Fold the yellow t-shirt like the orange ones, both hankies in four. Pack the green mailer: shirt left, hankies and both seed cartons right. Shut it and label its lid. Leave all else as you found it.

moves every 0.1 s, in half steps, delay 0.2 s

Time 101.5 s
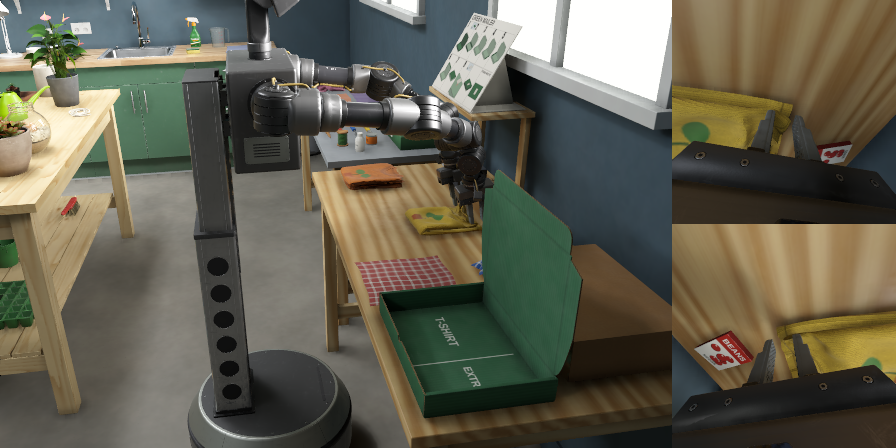C524 R605699700518597516403520485026e552604650 L599699737522597489597480516026e534604771

R468450469495492503503 L458452510503508505503
R458464457493490505500 L445464514505510507500
R452472454493488507500 L439472515505512509500
R453476452493488507500 L437476515505512509500
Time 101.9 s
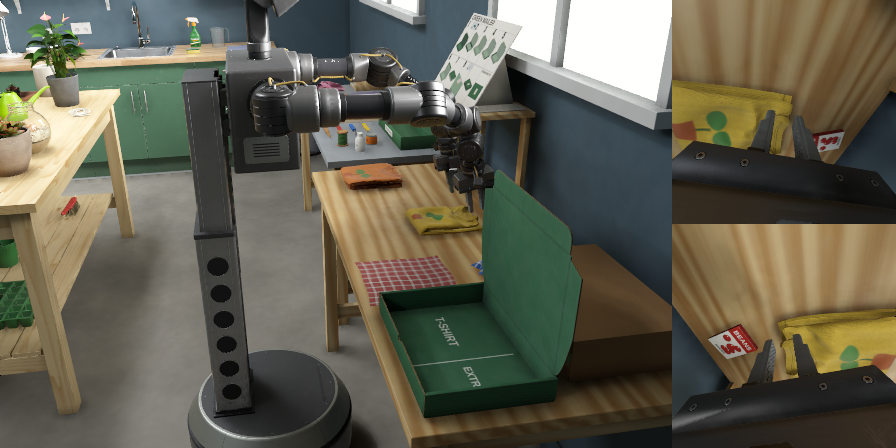C524 R600688695516598514404519480029e554593641 L592689739520598490598481510028e533593778

R451476452493488507500 L435476514505512509500
R451476452493488507500 L435476514505512509500
R451476452493488507500e498464459 L435474514505512509500
R453474452493488507500e496464459 L435476514505512509500
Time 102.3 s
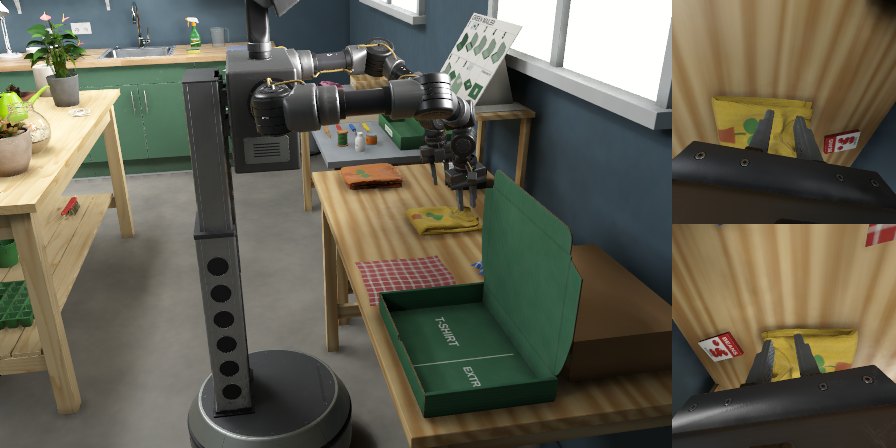C524 R590683685511599510405513471029e555586630 L579684742514599492599486501029e531587786

R451476452493488507500e494464459 L435476514505512507503
R451476452493488505500 L435478516505512509500
R451476452493488505503 L435474514505512509500e487466520
R451476452493488507500 L435474514507512509500
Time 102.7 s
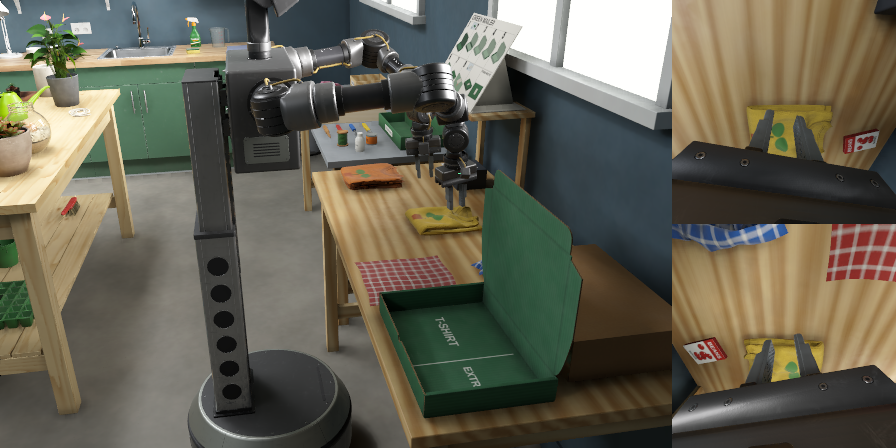C524 R580678675506600507408508462029e553579621 L566679745508600495599492492030e528582793

R453476452493490507500 L437476513505512507500
R460480458493490507500 L445480514505510507500
R467482467493492505500 L453482513503508507500
R474486474495494503500 L464486509503506507500
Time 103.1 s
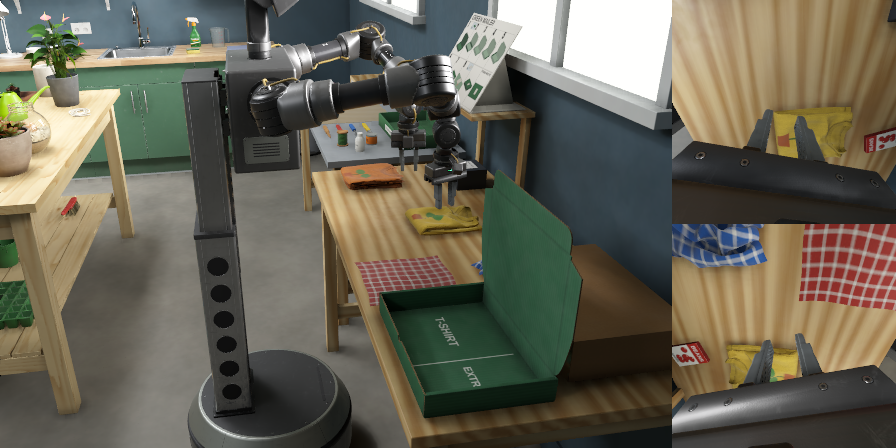C524 R570674665502600502411503455032e552573614 L553674748503600498599497484032e525576797

R482490483498496502500 L477490507501504504500
R489496490498498502500 L488496502502502502500
hold
R500500500
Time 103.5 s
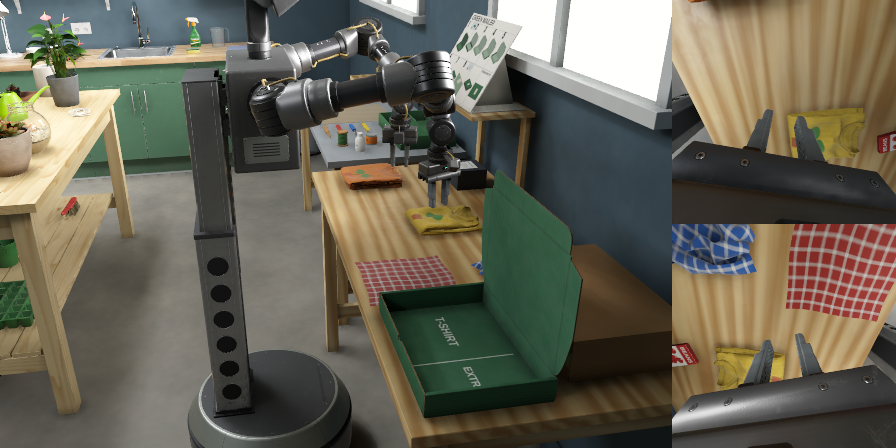C524 R566671661501600500412501452032e551571611 L548672750500600500598500481032e524574799

L500500500
hold
B500500497
B500500488
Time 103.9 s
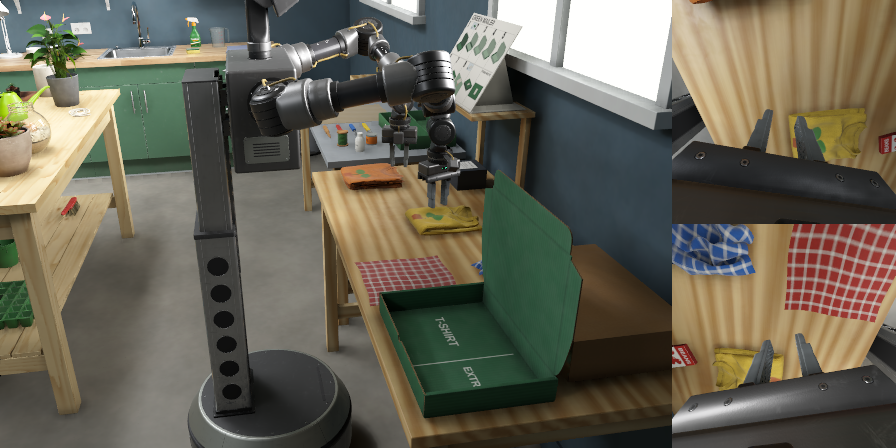C524 R566671661500600499412500452032e551571611 L547672750500600500598500481032e524574798

B500500474
R501500496 B500500461
L501500494 B500500450
R498500494 B500500441
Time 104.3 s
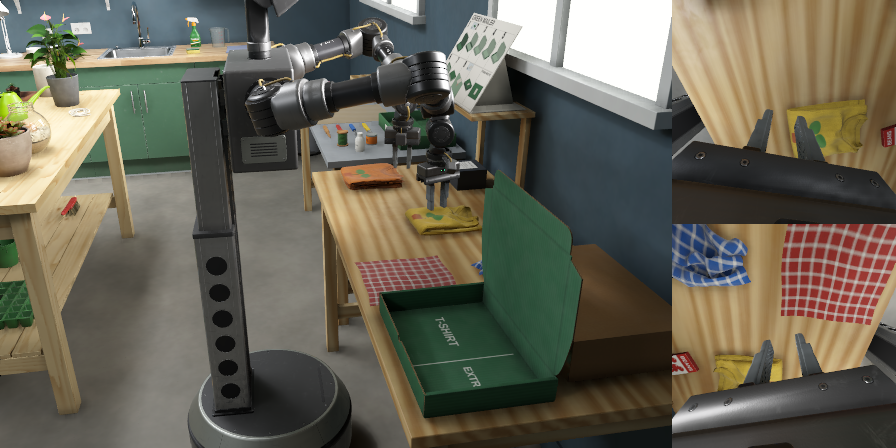C524 R564671652500600499409500459032e545571603 L551672742500600500597500474032e531574792

L500498496 B500500433
B500500429
L500498500500502500500 B500500426
L500500500 B500500426
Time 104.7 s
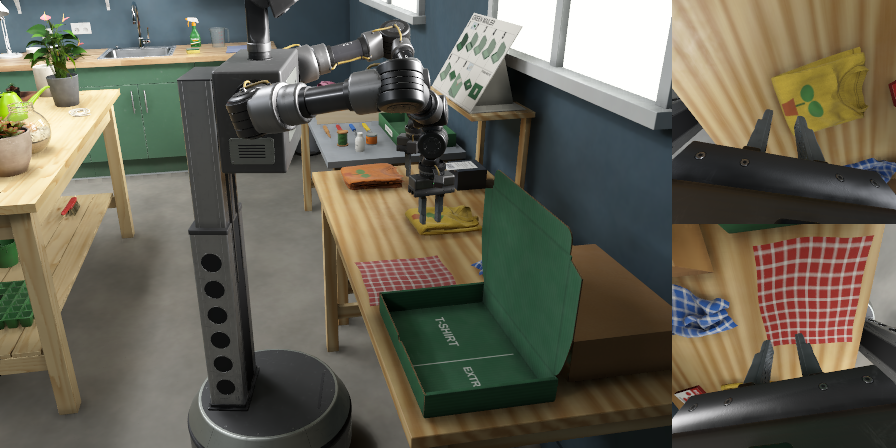C524 R554671627500600499403500477032e525571582 L559672717500600500589500455032e550574770

B500500428
B500500432
B500500441
L499500503 B500500449
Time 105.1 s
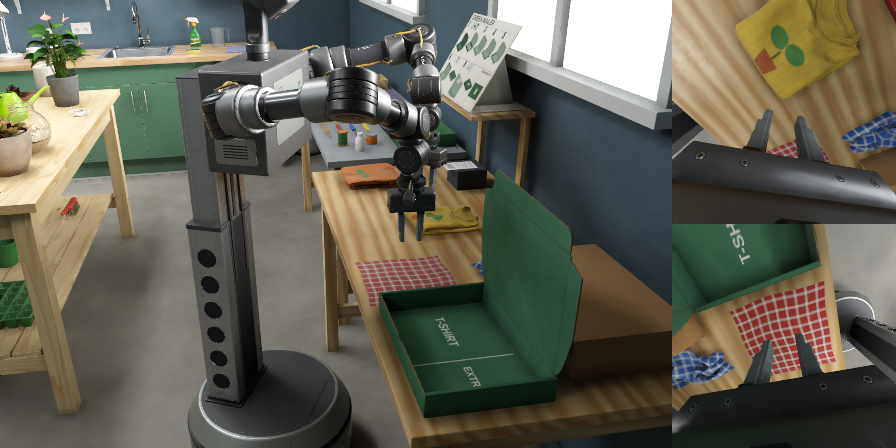C524 R537671601500600500400500499032e499571564 L562672688500600500577500436032e564574742

B500500460
L500500504 B500500472
B500500486
R502500504 L502500504500498500500 B504500496
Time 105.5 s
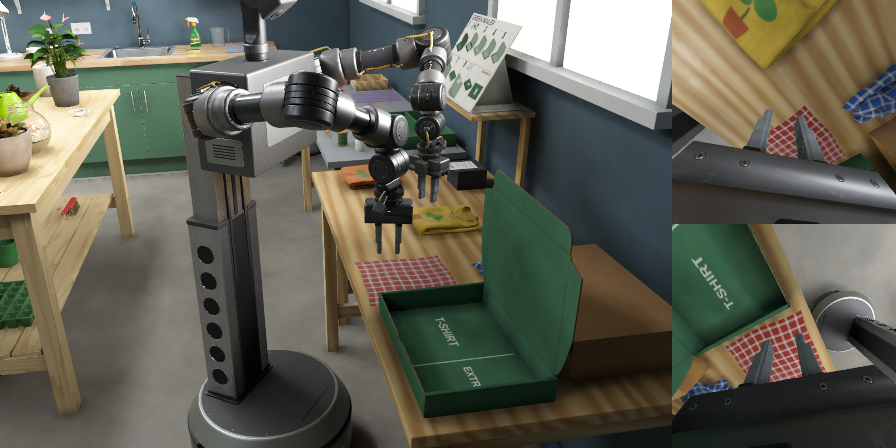C524 R524671589500600500401500512032e482571557 L561672672500600500568500427032e570574725

L502500504 B516500501
R505500502 B528500501
B532500501
B524500501
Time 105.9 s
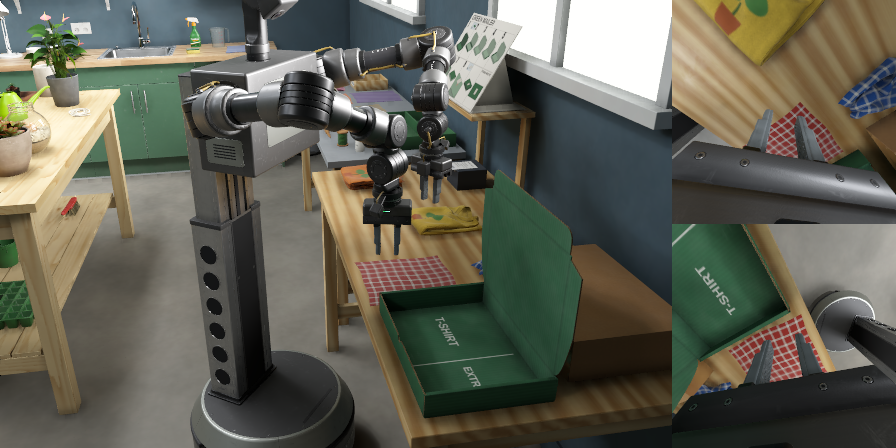C524 R529671586501600499401501513032e487571554 L565671669500600500568500427032e576574721

hold
hold
hold
hold
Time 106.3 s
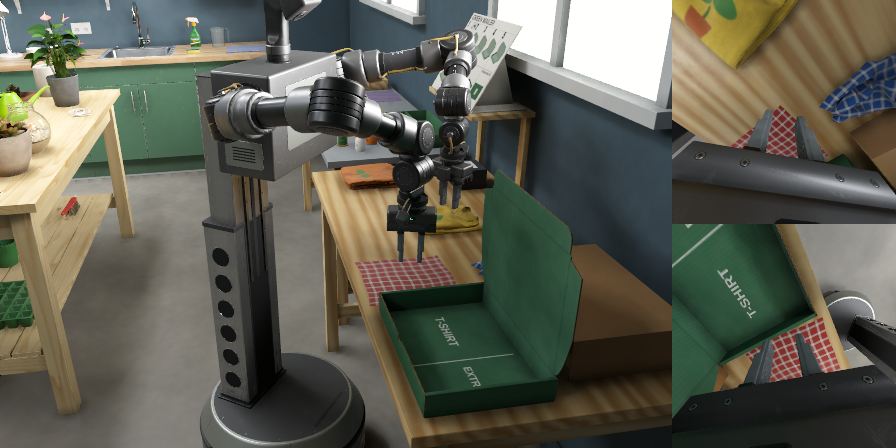C524 R538673582499600500401499513032e493571551 L575673664499600501568502427032e581574719

hold
hold
hold
hold
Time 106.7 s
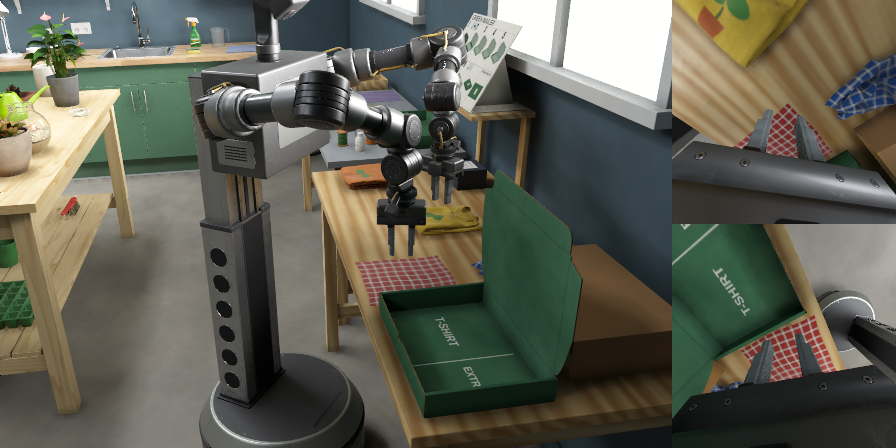C524 R534671584501600499401501513032e493571551 L571671666500600500568500427032e581574719

hold
hold
R501500506 L494500501500496500500
R513510504498498501500 L499510494500490500500
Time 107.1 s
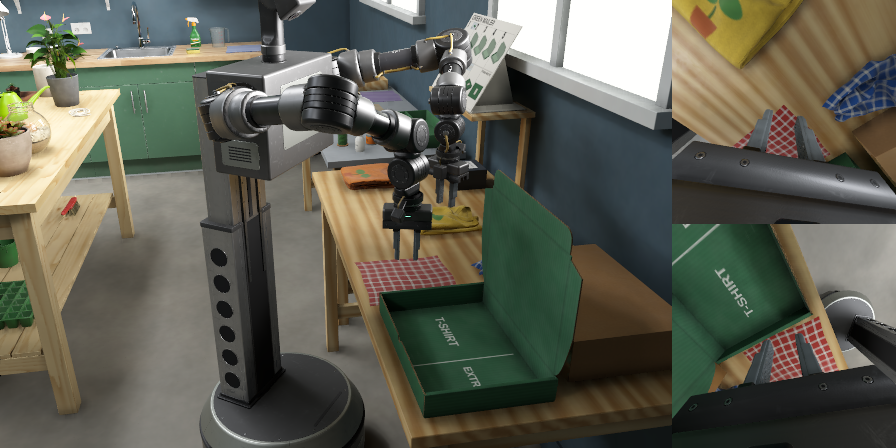C524 R535671583500600499401500513032e493571551 L572671666500600500568500427032e581574719

R522518509496496502500 L500518491500484500500
R525520514496494500500 L495520491500480500500
R529522521495492498500 L488522490500474500500
R532524524493490499500 L485526488500470500500
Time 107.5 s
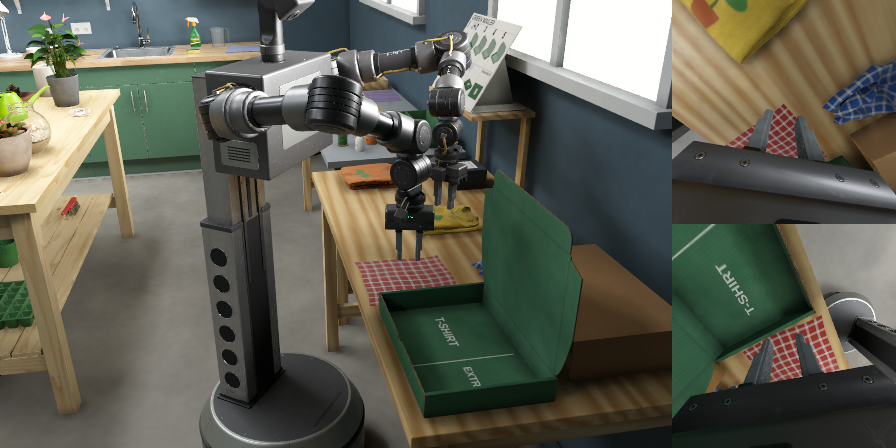C524 R539674585499600497401500510032e497573555 L571675664500600500575500434032e581576717

R535528525493490499500 L486528485500468500500
R540530525493490499500 L488530486500466500500
R539530523493492499500 L488530486499466498500
R539528523493492499500 L486530487499468498500
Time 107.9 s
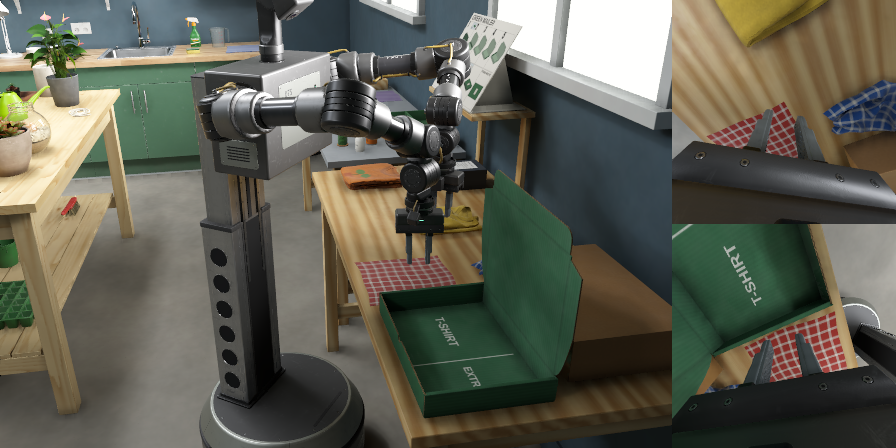C524 R546680590500600493400501503032e505578563 L568680661500600500589500453032e581582713

R537528524493490499500 L486528485500468500500
R537528524493490499500 L486528487500466500500
R540528525493490499500 L486528487500466500500e498522483
R540530525493492499500 L488530486500468500500e498522483
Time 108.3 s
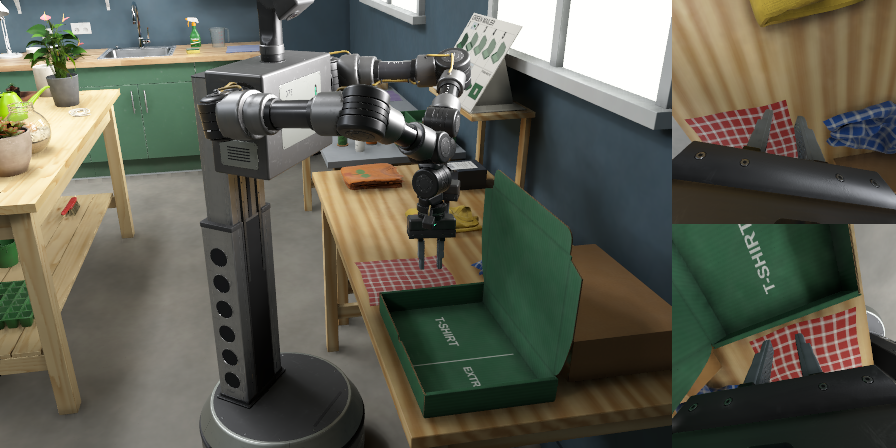C524 R554686595501599488400500496032e513583573 L566686659500600500597500476032e581588709

R538528526492492497500 L488528486500468500500e498526483
R535528525493490499500 L486528487499468498500e496530484
R532522519493490499500 L488522486499472498500e494524485
R527520518495494498500 L488522490500476500500e495522487
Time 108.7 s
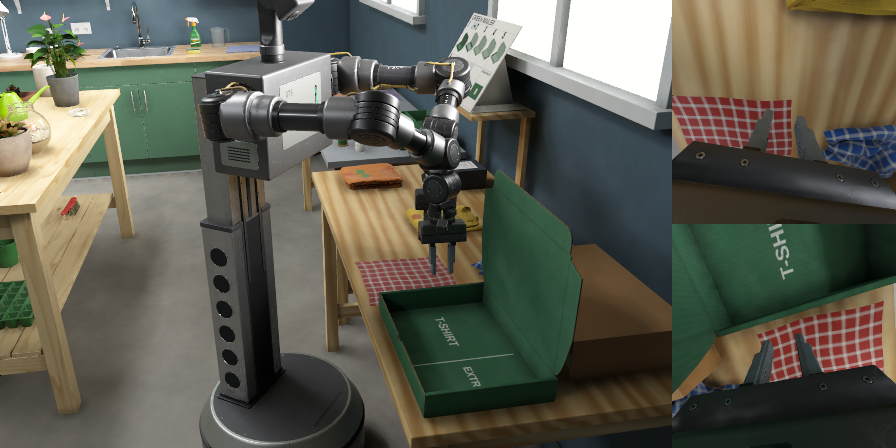C524 R562692600502598483401500490032e518588585 L563692656500600500600500499032e580594706

R521514514495496498500e510524529 L494516492500482500500e496516493
R514512509497496499500e506524517 L493512495500488500500e499512494
R506506504e502514508 L497504495e502504499
R503502501
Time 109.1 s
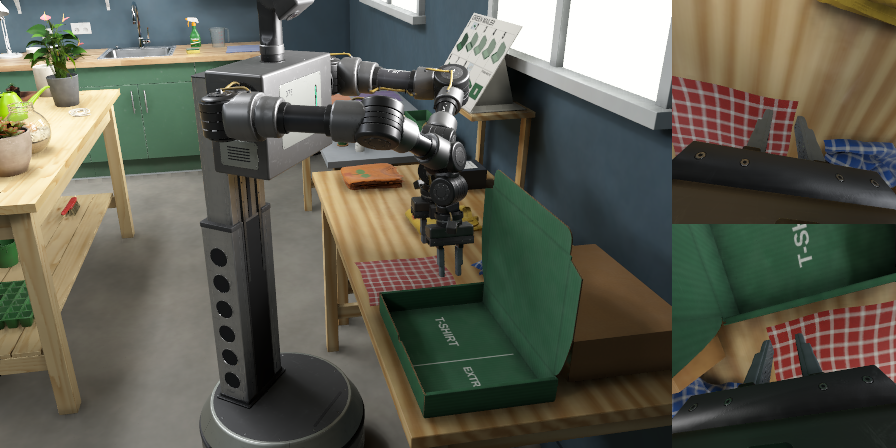C524 R567695603503598479401500486032e521593592 L561696654500600500599500513032e579597703

L500500500
hold
hold
R502504499500500500497 L501504502500498500497
R504508498500500500496 L503508501500498500496
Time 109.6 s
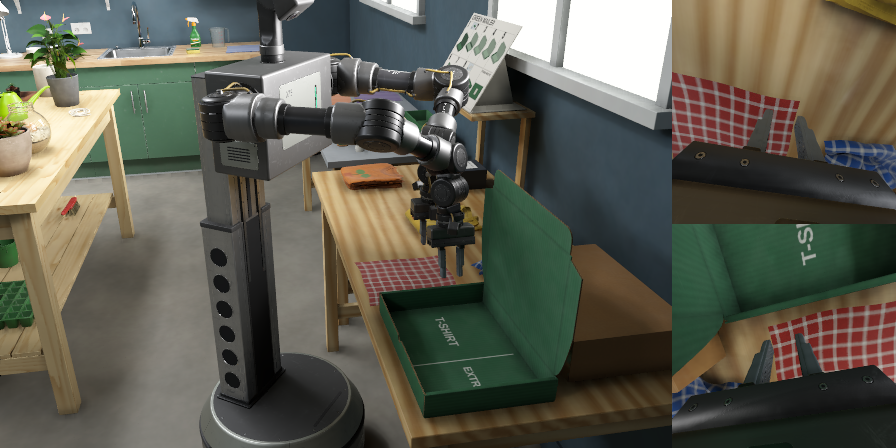C524 R567696603503598480401500486032e521594592 L561696654500600500599500514032e579598703

R506514499 L504514500
R506518499498500501497 L505518502498500501497
R509524500e503532514 L505524502
R511528499e497540508 L506528504
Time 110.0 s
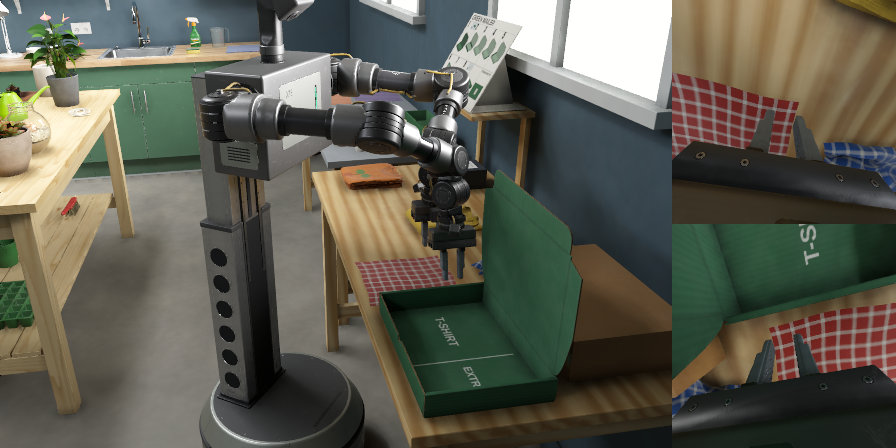C524 R568698603503598480401500486025e521595592 L562698654500600500599500515025e579599703

R508532498e496542506 L505530502
R505532497 L503532501
R502528499 L502528499
R500524500 L500522500
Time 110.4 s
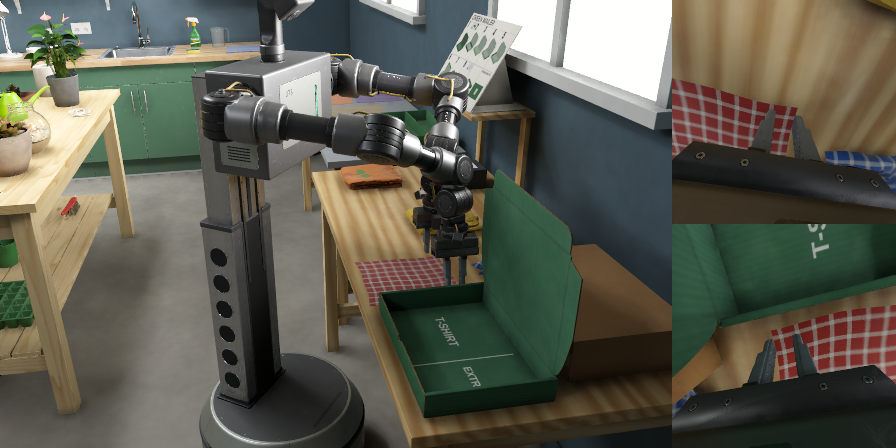C524 R570705602503598479401500486025e521604595 L563705654500600500599500515025e579604704

R500516500 L500516500
R500512500 L500512500
hold
hold
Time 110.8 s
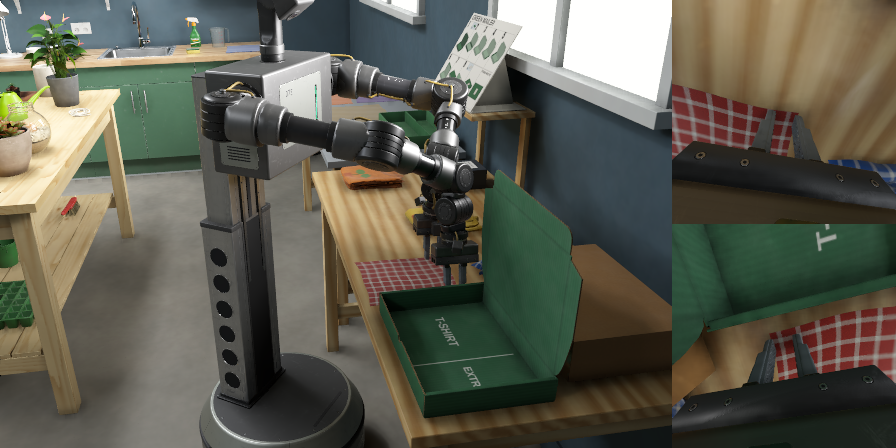C524 R570708602503598479401500486025e521607597 L563709654500600499599500515025e578607704

L500504500
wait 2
R499502498500500500493 L497504499500500500494
R496502497500500500490 L496504500500500500490
R495502498 L496504500500500500490
R495502498501500502495 L496504500500500500496
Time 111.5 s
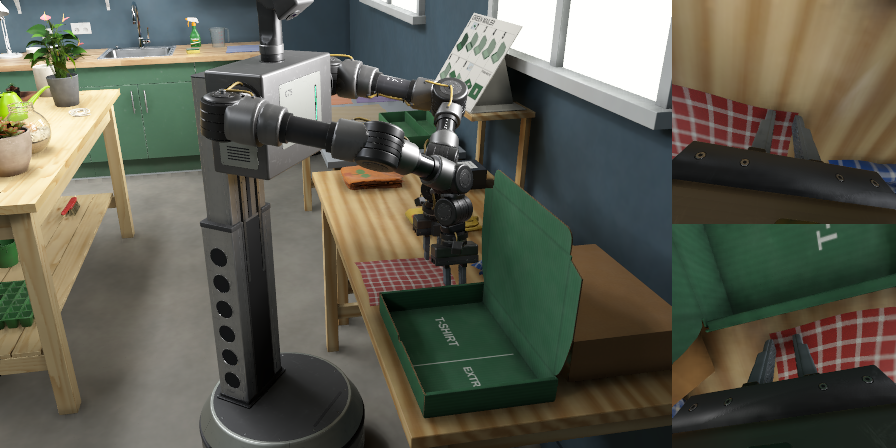C524 R570708602503598479401500486016e521607596 L563709654500600499599500515015e578607703

R495502498 L496504500
R496502500500500500497 L496504500500500500497
R496502500 L496504500
R495502498500500500497 L494504501500500500497
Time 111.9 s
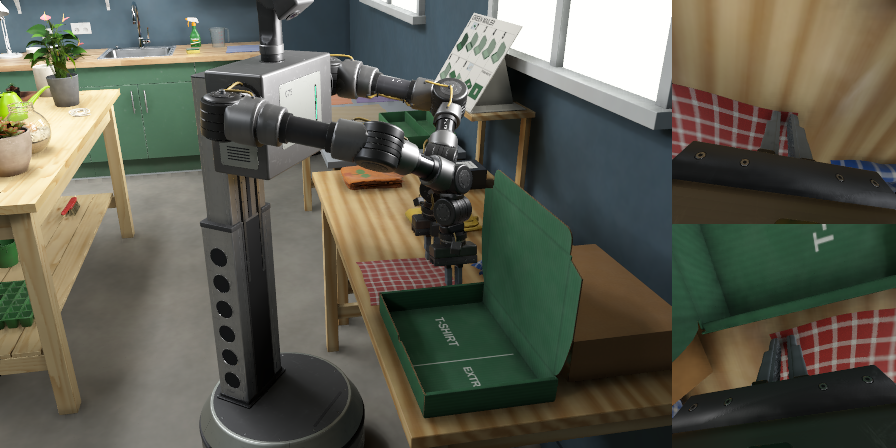C524 R569708602503598479401500486006e521607595 L562709654500600499599500515007e578607703

R495502498 L494504501
R495502498 L496504500
R496502500 L496504500
R496502500 L494504501
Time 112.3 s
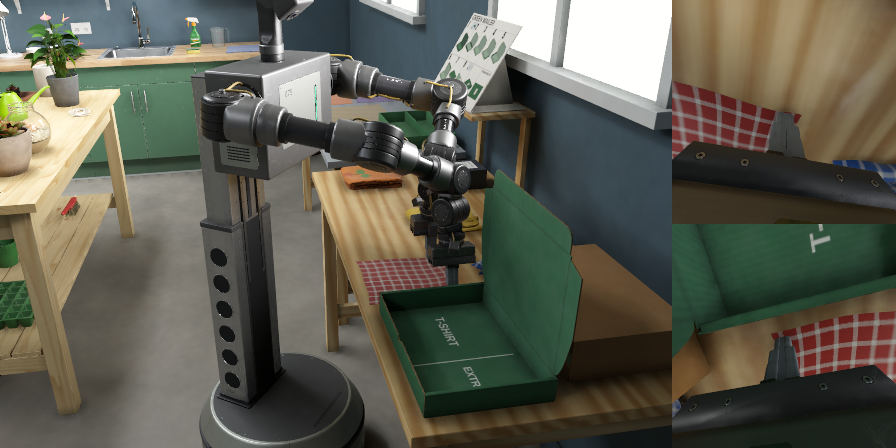C524 R568708602503598479401500486000e521607594 L561709654500600499599500515000e578607703

hold
R497502499
hold
hold
R499496498 L497498499
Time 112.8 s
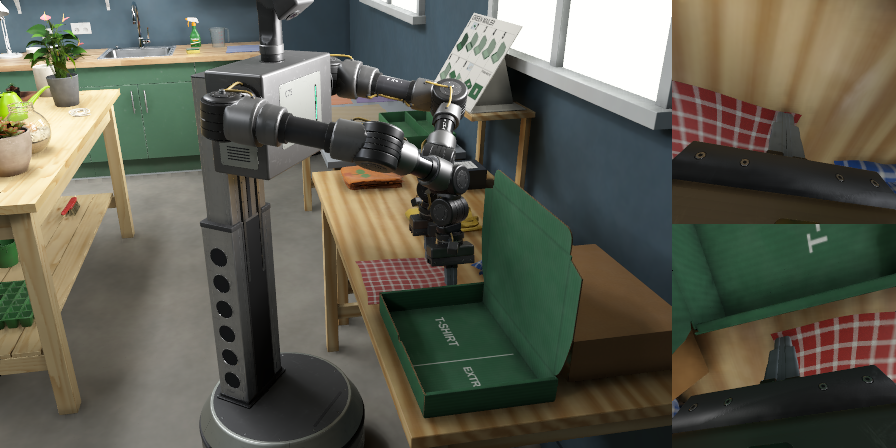C524 R568708602503598479401500486000e520607593 L561709654500600499599500515000e578607703

R499490498501500502512 L497492499501500502512
R497484499 L497486499
R494484501500500500534 L494484501500500500533
R491488500 L491486500
R488492499500500500530 L490490498500500500519
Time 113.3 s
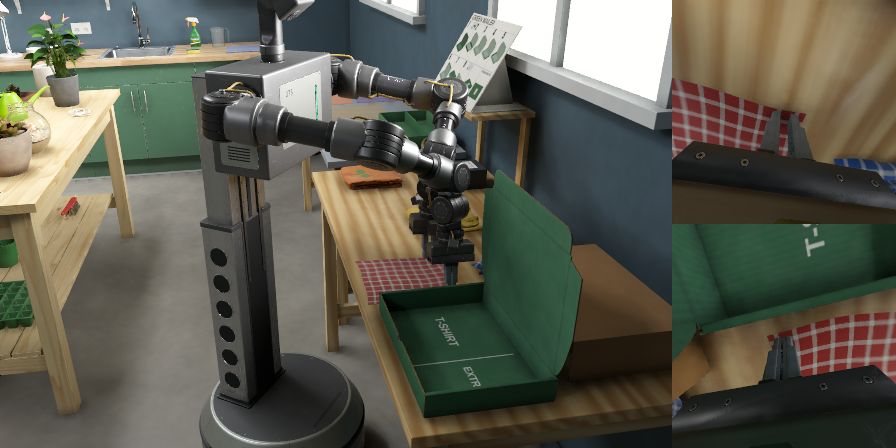C524 R567706602503598479401500486015e520605592 L560707654500600499599500515026e578606703

R490494498 L492494497
R493498499 L493498499
R496500500 Le498494492
hold
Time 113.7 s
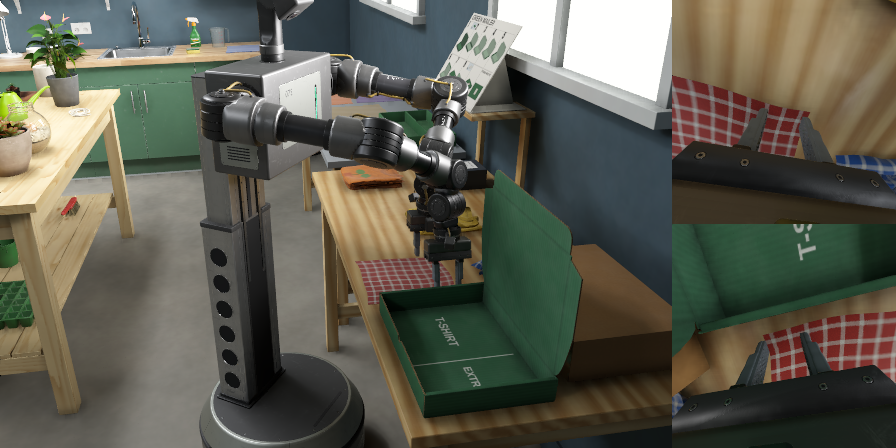C524 R565705602503598479401500486045e520603590 L558705653500600499599500515045e578605702

hold
hold
R500504500 L502504499
R498508501 L502508499
R498514501 L504514498
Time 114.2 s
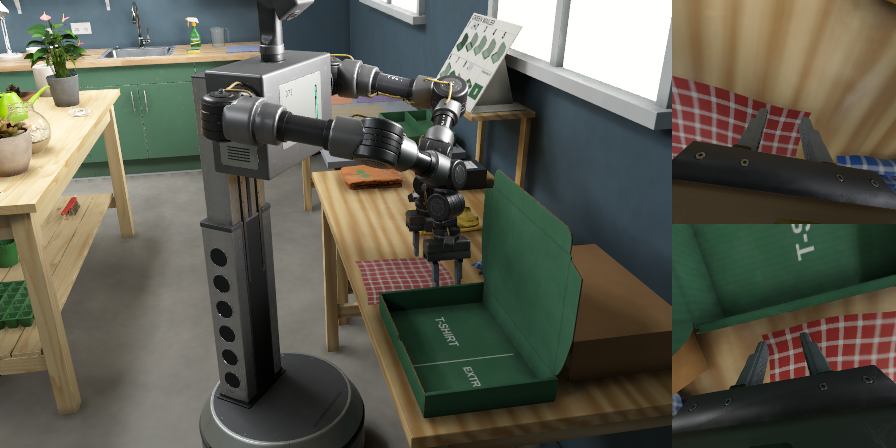C524 R565705602503598479401500486045e520603590 L558705653500600499599500515045e578605702

R499516503 L506518499
R499516503 L504516500
R498512501 L504510498
R498506501 L502506499
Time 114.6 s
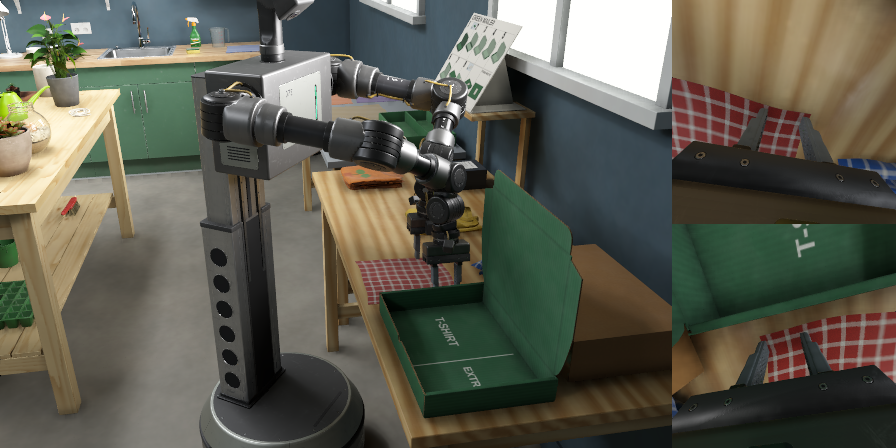C524 R565708602503598479401500486045e520606591 L559708653500600500599500515045e578607702

hold
L500504500
hold
hold
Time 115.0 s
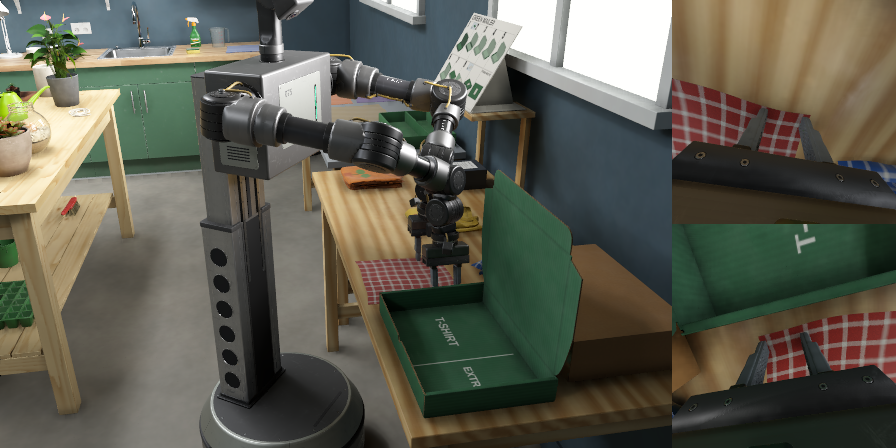C524 R564708602503598479401500486045e520606591 L560709653500600499599500515045e578607702

R500504500500500500493 L500504500500500500492
hold
hold
L500504500500500500503
hold
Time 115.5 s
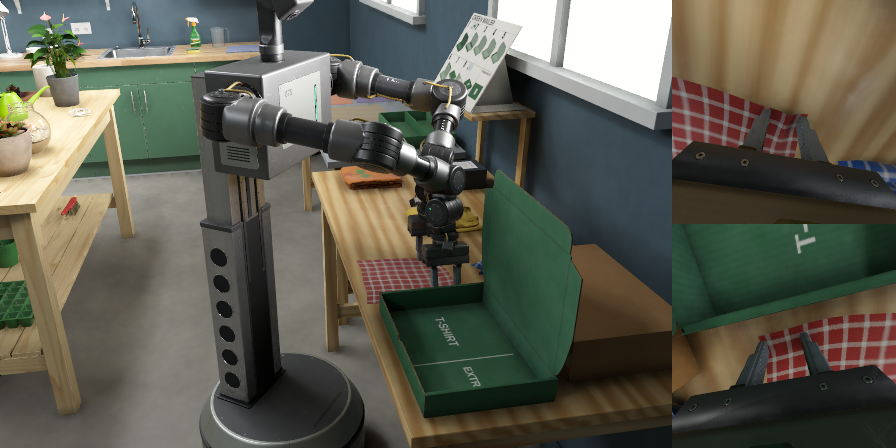C524 R564708602503598479401500486039e520606591 L560709653500600499599500515037e578607702

hold
R500504500500500500495 L500504500500500500493
hold
hold
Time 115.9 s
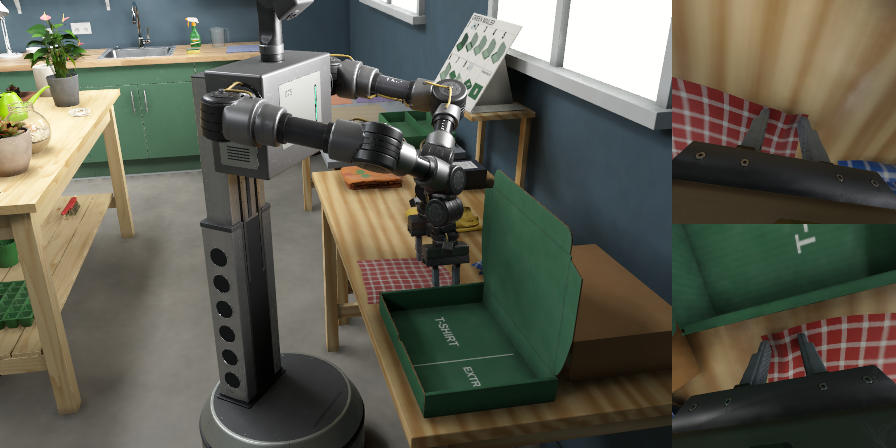C524 R564708602503598479401500486034e520606591 L560709653500600499599500515040e578607702

hold
R500504500501500502495 L500504500500500500496
hold
hold
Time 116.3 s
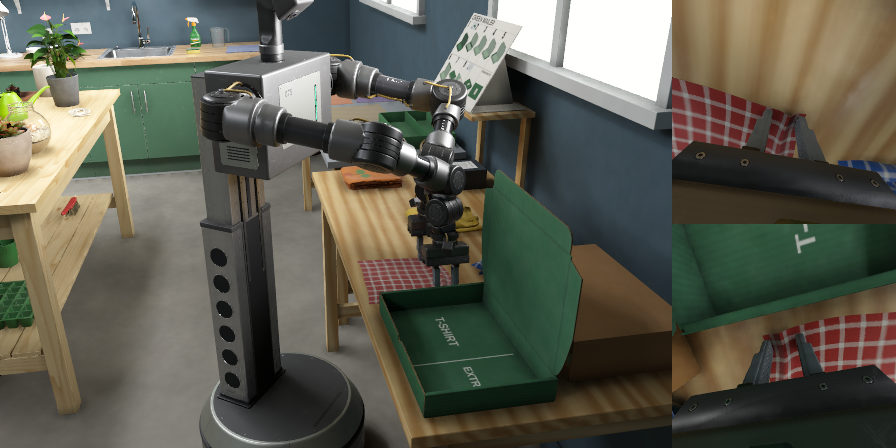C524 R564708602503598479401500486029e520606591 L560709653500600499599500515029e578607702

hold
R499504498500500500495 L500504500500500500494
hold
hold
